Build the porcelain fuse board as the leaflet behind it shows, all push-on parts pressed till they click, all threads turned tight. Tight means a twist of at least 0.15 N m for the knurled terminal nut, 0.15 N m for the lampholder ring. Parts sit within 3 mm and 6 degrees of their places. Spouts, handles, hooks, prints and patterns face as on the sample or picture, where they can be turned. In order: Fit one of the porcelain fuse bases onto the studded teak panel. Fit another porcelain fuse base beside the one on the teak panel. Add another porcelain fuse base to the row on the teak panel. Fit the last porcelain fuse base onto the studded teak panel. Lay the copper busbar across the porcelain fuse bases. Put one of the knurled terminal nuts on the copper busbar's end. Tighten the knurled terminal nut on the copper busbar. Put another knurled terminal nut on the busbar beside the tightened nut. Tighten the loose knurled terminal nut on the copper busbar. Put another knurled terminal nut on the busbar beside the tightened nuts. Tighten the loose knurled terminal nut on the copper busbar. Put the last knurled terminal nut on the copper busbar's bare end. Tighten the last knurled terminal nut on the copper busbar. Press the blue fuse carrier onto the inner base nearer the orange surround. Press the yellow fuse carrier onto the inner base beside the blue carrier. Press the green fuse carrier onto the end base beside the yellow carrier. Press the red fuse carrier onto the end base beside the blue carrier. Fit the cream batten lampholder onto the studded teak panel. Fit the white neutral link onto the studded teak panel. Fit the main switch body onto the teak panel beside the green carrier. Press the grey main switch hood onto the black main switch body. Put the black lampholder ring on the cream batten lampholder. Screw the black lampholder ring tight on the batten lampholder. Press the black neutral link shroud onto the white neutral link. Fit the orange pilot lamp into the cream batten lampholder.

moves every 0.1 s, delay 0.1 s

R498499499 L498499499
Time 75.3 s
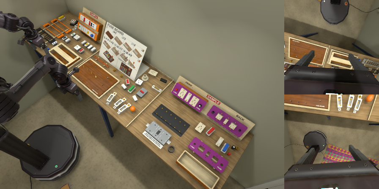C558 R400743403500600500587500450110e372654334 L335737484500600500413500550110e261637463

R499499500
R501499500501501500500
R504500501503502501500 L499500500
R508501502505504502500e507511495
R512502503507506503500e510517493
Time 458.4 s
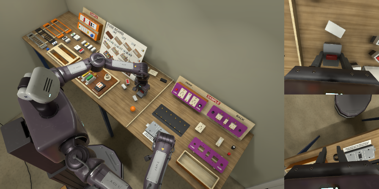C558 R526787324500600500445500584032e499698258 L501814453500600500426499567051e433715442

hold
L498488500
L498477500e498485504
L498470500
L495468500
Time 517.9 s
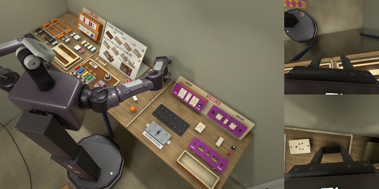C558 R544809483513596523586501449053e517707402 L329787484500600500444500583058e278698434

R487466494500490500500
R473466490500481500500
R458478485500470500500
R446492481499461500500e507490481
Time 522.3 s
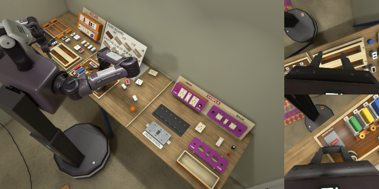C558 R423795466474596493473500596053e479694418 L318786528500600500464500593058e256698493

B515552469
B515551470
B513546472
B510537477
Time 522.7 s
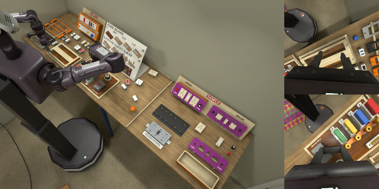C558 R410794476474597495482501598053e463694422 L311787548500600500473501596058e248698516

B507525484
B504513492
B501506495
B501512492
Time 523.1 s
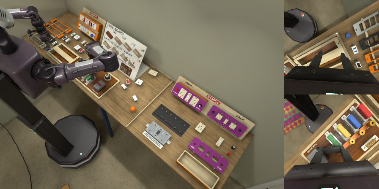C558 R407795478474596496485501599053e458694422 L311787554500600500476500597058e246698525

B502525485
B504538478
B505546473
B506551470
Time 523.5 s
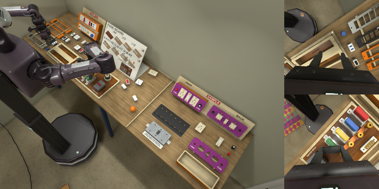C558 R399794482474596498492500600053e446694424 L308786563500600500482500598058e241698539

B506552469
B506548471
B505540475
B503531481
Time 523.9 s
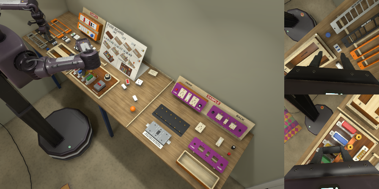C558 R387794490474597499500501600053e430694427 L303787579500600500491501600058e236698560

B502519488
B501507495
hold
hold
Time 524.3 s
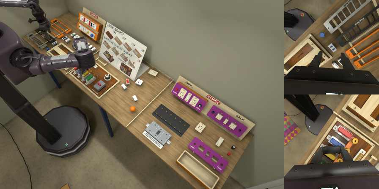C558 R385795491474597500502500600053e426694427 L303787582500600500493500600058e235698565

hold
hold
hold
hold
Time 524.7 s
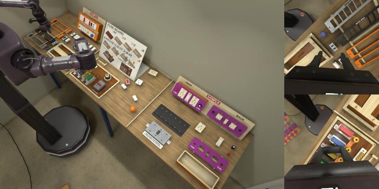C558 R386795491474596500503500600053e426694428 L304787582500600500493500600058e235698564

hold
hold
R502500500500498500500
R508499512500488500500
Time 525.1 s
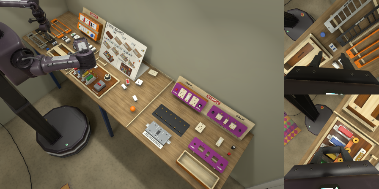C558 R386795491474596500501500600053e426694428 L304787582500600500493500600058e235698564

R515499526501475500500
R523500539501464500500
R527501546500458499500e476488569
R526506545500459499500e469492569
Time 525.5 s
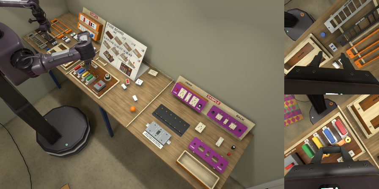C558 R395795507476596487454500589053e420690451 L304787582500600500493500600058e235698565

R523512538501465499500e469505557
R515519522501478500500e479519536
R507522507501490500500
R503516499
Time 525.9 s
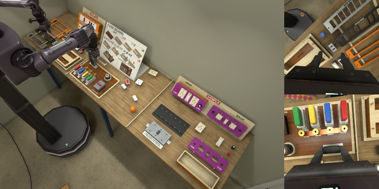C558 R402803519482596480425500567053e411695467 L303787582500600500493500600058e235698564

hold
hold
hold
hold
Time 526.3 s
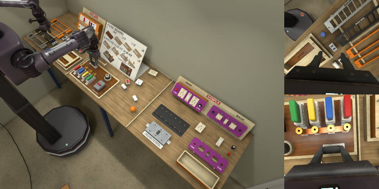C558 R402804518483597481425500566053e411696467 L304787582500600500493500600058e235698564

hold
R500500497
hold
R500499497
